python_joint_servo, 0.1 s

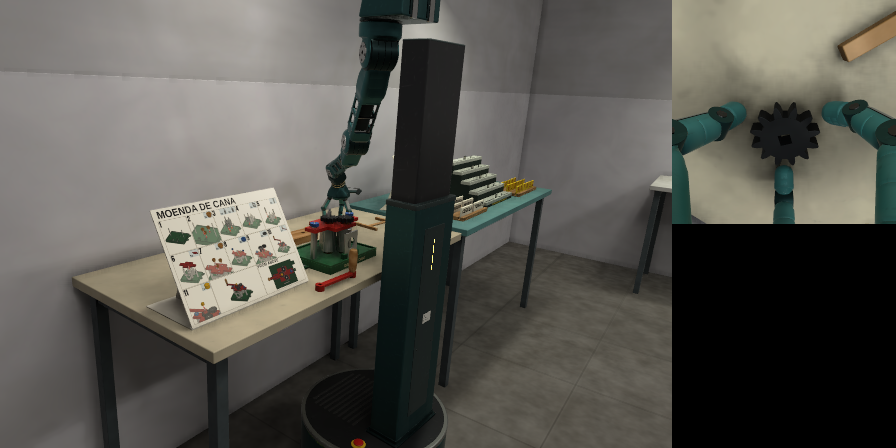R joints 32 25 42 -35 -36 -126, 454 -282 16, 0 -1 -100, -45 90 -1, 73, tips 0 -45 152, 39 22 152, -39 22 152. Torso joints 838. Base. Camera -896 1317 576, 62 -73 -27, -75 -66 4
arm.servo_j([0.565, 0.441, 0.736, -0.603, -0.636, -2.205])
arm.gripper.move(0.073)
arm.move_thumb(0.000, -0.045, 0.152)
arm.move_index(0.039, 0.022, 0.152)
arm.move_middle(-0.039, 0.022, 0.152)
torso.move(0.838)
base.move(0.000, 0.000, 0.000)

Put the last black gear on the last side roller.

arm.servo_j([0.563, 0.446, 0.732, -0.596, -0.646, -2.211])
arm.gripper.move(0.060)
arm.move_thumb(0.000, -0.037, 0.152)
arm.move_index(0.031, 0.018, 0.152)
arm.move_middle(-0.031, 0.018, 0.152)
